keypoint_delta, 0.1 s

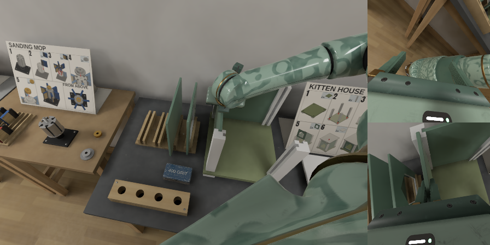R 136 456 461, 10 80 59, 98 1 -18, 9. L -345 729 -180, 23 62 75, 91 -40 5, 110. Base. Head -30 51. Camera 1515, 0 78 63, 100 0 0

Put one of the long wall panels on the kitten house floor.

R501509500509501497491500500 L500500500 B500500500
